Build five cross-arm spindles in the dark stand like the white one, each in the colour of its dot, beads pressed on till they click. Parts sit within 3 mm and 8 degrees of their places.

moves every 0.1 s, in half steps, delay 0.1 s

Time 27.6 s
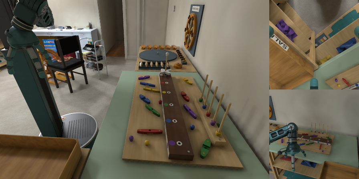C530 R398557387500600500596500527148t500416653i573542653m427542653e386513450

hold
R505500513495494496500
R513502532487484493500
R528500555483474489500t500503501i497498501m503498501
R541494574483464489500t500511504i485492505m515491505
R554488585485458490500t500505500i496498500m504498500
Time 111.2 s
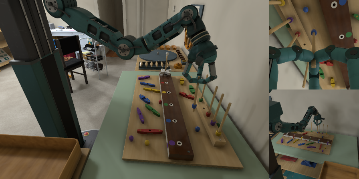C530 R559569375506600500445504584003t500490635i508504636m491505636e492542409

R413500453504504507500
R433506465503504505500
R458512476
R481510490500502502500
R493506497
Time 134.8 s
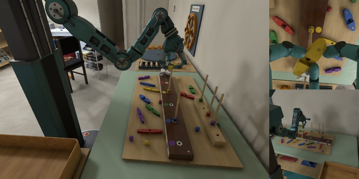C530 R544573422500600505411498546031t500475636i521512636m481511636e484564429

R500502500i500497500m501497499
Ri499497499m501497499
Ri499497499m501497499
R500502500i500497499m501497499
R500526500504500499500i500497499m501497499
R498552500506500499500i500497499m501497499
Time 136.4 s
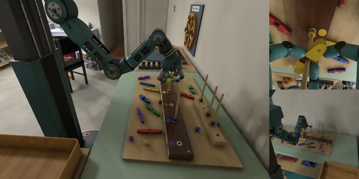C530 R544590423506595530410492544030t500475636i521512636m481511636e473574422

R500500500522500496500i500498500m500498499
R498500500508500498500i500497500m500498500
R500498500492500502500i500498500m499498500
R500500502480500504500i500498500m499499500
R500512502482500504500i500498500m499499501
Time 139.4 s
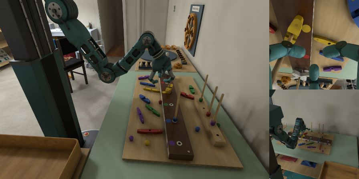C530 R531592427508596528414492551032t500475636i521512636m479512636e465580425

R415502544478522503500t500501501i499500501m500500501
R440508545478526503500t500501500i498499499m502499499
R466516542478528501500t500502499i497498498m503498498
R491530537477528497500t500501500i500500501m499500500
R506544531478528494500i501500501
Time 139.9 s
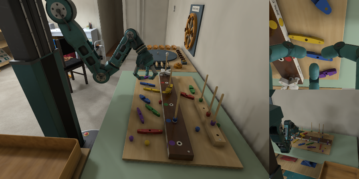C530 R516594437512599507427504569027t500477635i519511635m482511635e453586436

R508550521483522495500
R506546511489516496500
R503530504495510497500
R500512500
R500502500500500500500
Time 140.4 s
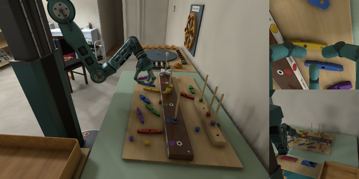C530 R517604441516599494440515578030t500477636i520512636m480512636e447588441

R500500500
R500502500
R500522500
R500542500
R498546500
R500536500
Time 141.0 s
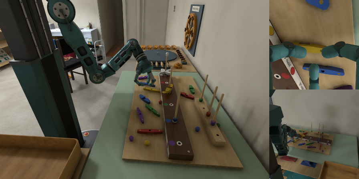C530 R517609441515599494439514578030t500477636i520512636m480512636e444589440

R500528500500498502500
R500522500
R500516500
R500512500
hold
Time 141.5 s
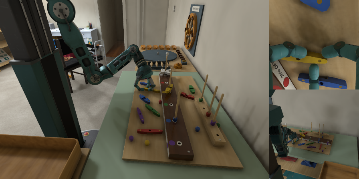C530 R517616441514599494439514578030t500477636i520512636m480512636e441589439

hold
hold
Rt500505500i496498500m504498500
hold
Ri496498500m504498500
Rt500504500i496498500m504498500
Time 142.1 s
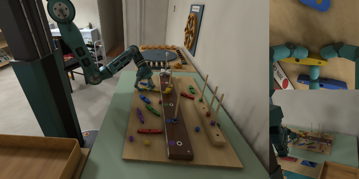C530 R517617441515599494438514578024t500480636i518510636m482510636e441589439

Rt500498500i496498500m499500500
Ri496498500
Rt500500499i499499498m503498498
Rt500503499i498499498m505497498
R500498500m505497498
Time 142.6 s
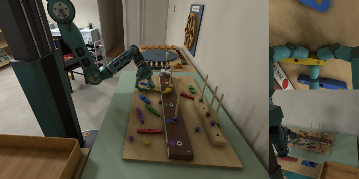C530 R517617441515599494438514578020t500480636i513508636m482510636e441589439

R500492500
R500484500t500502499
R500478500
R500474500
R500470500
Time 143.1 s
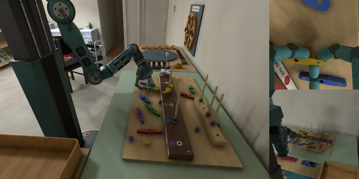C530 R517614441515599494438514578018t500482636i513508635m484509636e442589439

R500474500
hold
hold
R500500500
hold
R500486500
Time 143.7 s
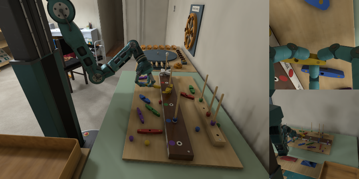C530 R517609441515599494438514578018t500482636i513508635m484509636e444589440

R500460500
R497434496500502498500
R491416494500504498500
R486406491500506492500
R482406483500508482500
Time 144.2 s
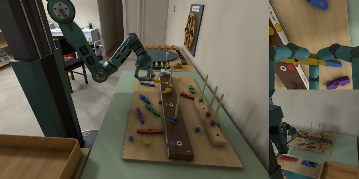C530 R516597440516599494440515578018t500482636i513508635m484509636e450586442

R493412475499510478500m505499497
R515420466500514480500
R545434462500516488500m505499497
R573452460500514500500m505499498
R589466465500510508500m505499498
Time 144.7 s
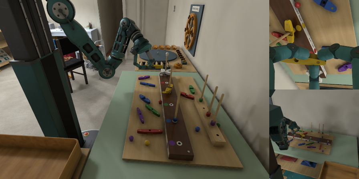C530 R519575433530595492451523584018t500482636i513508635m484509636e461581443

R588476470499508515500m505499498
R573486477499506516500m505499497
R552496485499504516500i499500500m505499497
R531502494501502514500i499500500m505499497
R512502498m505499497
